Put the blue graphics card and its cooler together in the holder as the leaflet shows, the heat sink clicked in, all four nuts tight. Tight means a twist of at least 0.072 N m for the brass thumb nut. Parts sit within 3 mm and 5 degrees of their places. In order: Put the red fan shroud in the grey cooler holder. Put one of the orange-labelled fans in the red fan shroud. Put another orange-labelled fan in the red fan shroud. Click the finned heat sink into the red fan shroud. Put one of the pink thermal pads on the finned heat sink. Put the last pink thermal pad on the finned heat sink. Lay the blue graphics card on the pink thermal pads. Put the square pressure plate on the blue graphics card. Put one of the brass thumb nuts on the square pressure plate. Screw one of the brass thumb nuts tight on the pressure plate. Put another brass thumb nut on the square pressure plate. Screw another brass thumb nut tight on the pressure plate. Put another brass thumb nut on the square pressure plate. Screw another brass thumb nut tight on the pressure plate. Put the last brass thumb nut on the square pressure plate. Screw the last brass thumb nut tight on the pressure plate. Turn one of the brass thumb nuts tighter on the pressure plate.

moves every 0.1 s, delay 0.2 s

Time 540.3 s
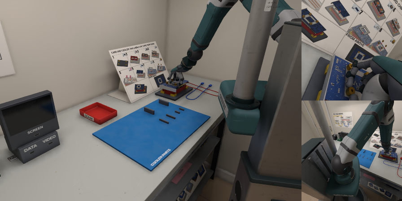C526 R539604519500600501450499587000t509536606i526554608m507544569e581478453

Rt506504498i497496497
R501501500t506504498
Rt506504497i496496497
R500501500t506505497i496496497m500500501
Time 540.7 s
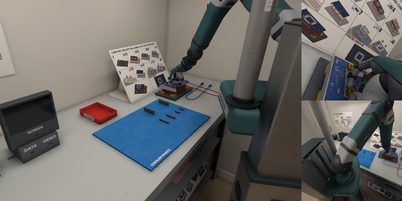C526 R539603519500600501450499587000t511535607i525555609m507544569e581478453

Rt506505497i496495497
Rt506505497
Ri499494497
Rt502500499i499501499
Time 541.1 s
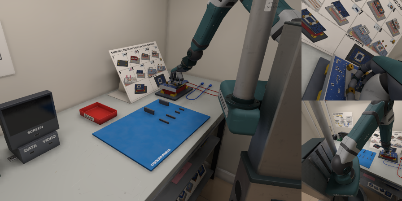C526 R539604519500600501450499587002t516534607i520557609m507544570e581478453

Rt501498499i499504499
hold
Rt498498500i502503500
Rt493500500i506500500
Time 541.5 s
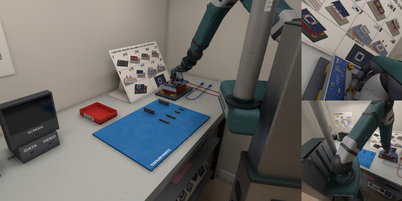C526 R539604519500600501450499587004t518532606i518559608m507544570e581478453

Rt490501500i509497500
Rt490502500i508496500
Rt496503500i504495500
Rt501506500i499494499
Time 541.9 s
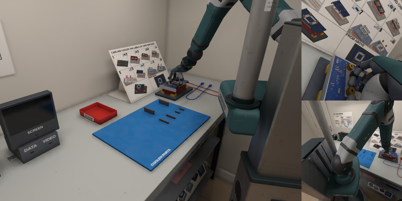C526 R539604519500600501450499587005t510532606i525559608m507544570e581478453

R501499500t505508499i496493498
Rt506506499i496494498
hold
Rt505504498i496496498
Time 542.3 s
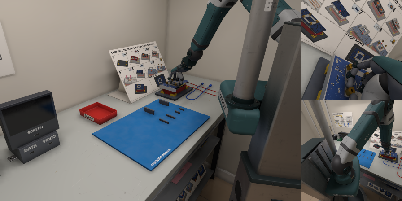C526 R539604519500600501450499587000t509536607i526554608m507544570e581478453

Rt505504497i496496497
Rt506504497i496496497
Rt506504497i496496497
Rt506505497
